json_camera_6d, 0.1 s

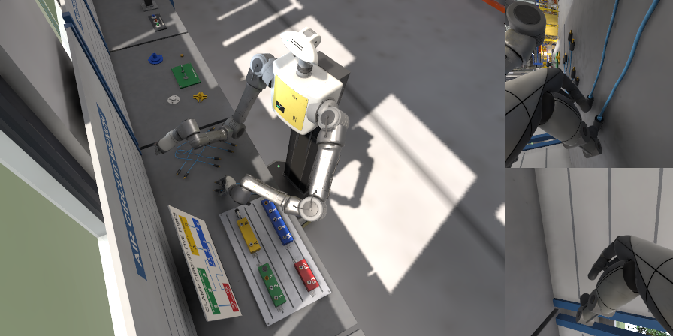R -468 -107 1519, -54 0 84, -65 64 -42, 14, tips 16 30 122, 18 72 123, 7 47 80, -11 44 71. L -174 113 1574, -70 33 63, -9 84 -54, 14, tips 16 -29 122, 18 -72 124, 7 -47 80, -11 -44 71. Base. Camera 1406, 0 -54 -84
{"right": {"position": [-0.468, -0.107, 1.519], "rotation": [0.539, 0.770, 0.341, -0.648, 0.638, -0.417], "gripper": 0.014, "thumb": [0.016, 0.030, 0.122], "index": [0.018, 0.072, 0.123], "middle": [0.007, 0.047, 0.080], "ring": [-0.011, 0.044, 0.071]}, "left": {"position": [-0.174, 0.113, 1.574], "rotation": [0.705, 0.433, 0.561, -0.088, 0.839, -0.537], "gripper": 0.014, "thumb": [0.016, -0.029, 0.122], "index": [0.018, -0.072, 0.124], "middle": [0.007, -0.047, 0.080], "ring": [-0.011, -0.044, 0.071]}, "base": [0.000, 0.000, 0.000]}

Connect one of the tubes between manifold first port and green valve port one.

{"right": {"position": [-0.468, -0.107, 1.519], "rotation": [0.539, 0.771, 0.340, -0.648, 0.637, -0.418], "gripper": 0.014, "thumb": [0.017, 0.030, 0.122], "index": [0.018, 0.072, 0.123], "middle": [0.007, 0.047, 0.081], "ring": [-0.011, 0.044, 0.071]}, "left": {"position": [-0.182, 0.122, 1.587], "rotation": [0.705, 0.434, 0.561, -0.086, 0.838, -0.539], "gripper": 0.014, "thumb": [0.016, -0.029, 0.122], "index": [0.018, -0.072, 0.124], "middle": [0.007, -0.047, 0.080], "ring": [-0.011, -0.044, 0.071]}, "base": [0.000, 0.000, 0.000]}
